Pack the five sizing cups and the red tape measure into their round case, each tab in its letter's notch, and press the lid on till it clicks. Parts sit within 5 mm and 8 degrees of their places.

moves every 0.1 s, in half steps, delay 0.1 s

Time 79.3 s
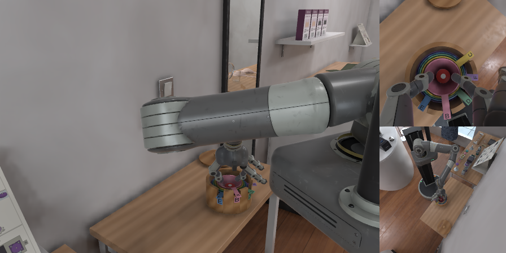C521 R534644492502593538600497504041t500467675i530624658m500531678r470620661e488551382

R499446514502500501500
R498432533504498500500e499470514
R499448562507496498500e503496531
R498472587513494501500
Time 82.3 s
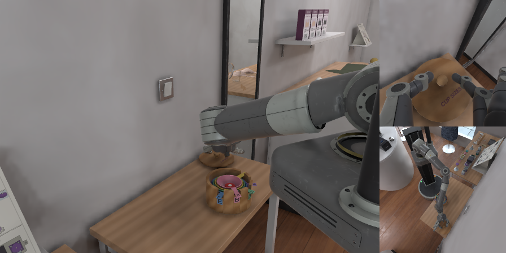C521 R529657577484563576597495524042t500466675i530625657m500532678r470620661e518572437

R500514500e506498507
R498506499e501496503
hold
hold
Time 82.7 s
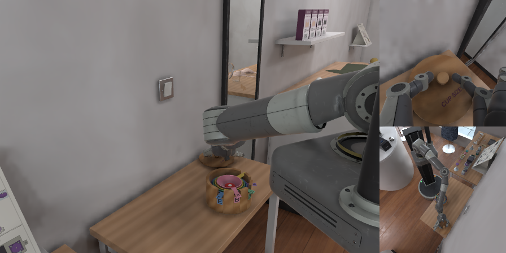C521 R529661577484563576597495524042t500466675i530625657m500532678r470620661e520573439

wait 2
Rt500504500m500495500
hold
Rt500504500m500495500
Rt500504500m500495500
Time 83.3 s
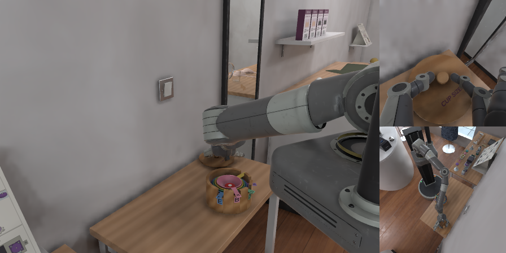C521 R529661577484563576597495524035t500469675i530625657m500528678r470620661e519572439

Rt500504500m500495500
Rt500504500m500495500
Rt500504501m500495500
R500502500t500504501m500500499
Rt500507498i500498502m500487495r500503497
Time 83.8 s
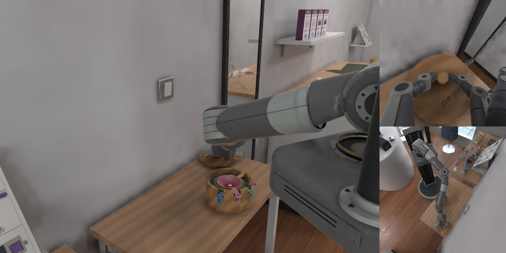C521 R529661577484563576597495524026t500474676i530625657m500523679r470620661e519572439

Rt500516493i500494505m500473488r500499500
Rt500523490i500493506m500462482r500496503
Rt500522490i500492506r500494504
Rt500523490i500492506r500496503
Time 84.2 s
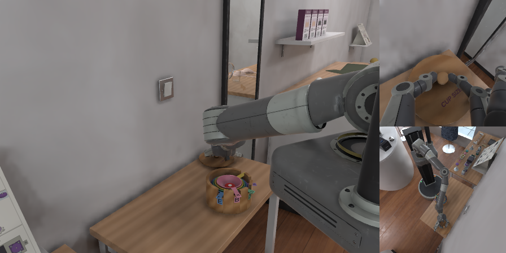C521 R529661577484563576597495524022t500476675i530619662m500521677r470613666e520573439

Ri500492506r500498501
Ri500492505r500500499
Ri500492505r500501499
Ri500492505r500503498
